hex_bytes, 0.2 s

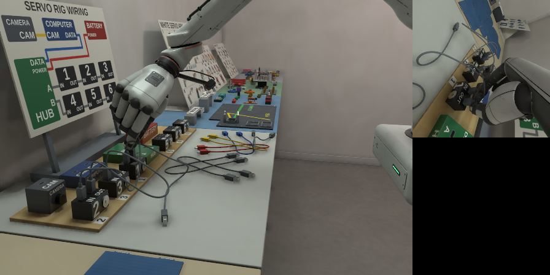R -188 256 851, -48 88 8, -22 -3 -98, 0, tips 29 58 176, 30 81 175, 8 53 98, -14 52 85, -30 52 79. Base. Camera 344, 0 28 96, 100 -1 0

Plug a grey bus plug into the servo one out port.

800800800800800800FFF83C7BB7FE7F98167FD800800800800800800800800800800800800
